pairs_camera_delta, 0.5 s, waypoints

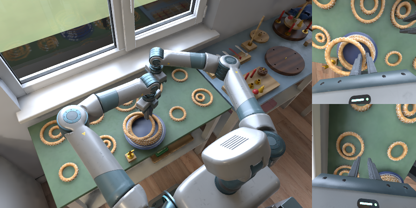R -6 -81 1305, -4 55 83, 60 68 -43, 29. L -40 58 1174, -4 56 83, 61 -64 46, 17. Base. Camera 1131, 4 -55 -83

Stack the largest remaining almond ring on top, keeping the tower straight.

R: position x=+0 y=+0 z=+2 rotation rx=+0.3 ry=-0.2 rz=+0.1 | L: position x=+29 y=-3 z=+29 rotation rx=+0.3 ry=+0.1 rz=+0.0 grip=-3 | base forward=+0 left=+0 turn_left=+0.0
